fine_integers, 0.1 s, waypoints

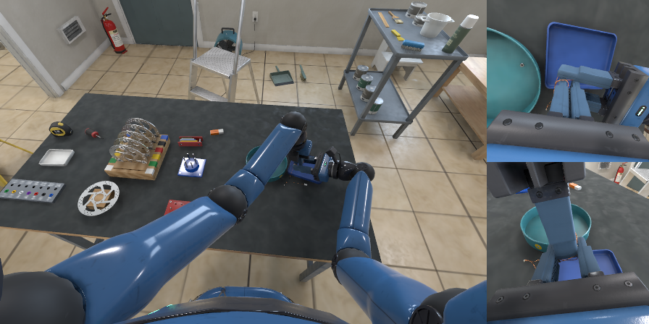R 607 -193 857, 42 83 -36, 91 -37 19, 31. L 603 -193 872, 9 -28 -96, -41 -88 22, 7. Base. Camera 104 2 1541, 59 2 -81, 4 -100 0
60654,-19335,85656,-17814,-13756,-13901,3123,60311,-19347,87240,28140,-5893,2139,672,0,0,0

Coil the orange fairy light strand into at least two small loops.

60665,-19362,85651,-17819,-13746,-13922,2963,60309,-19272,87303,28138,-5898,2131,884,7,9,0
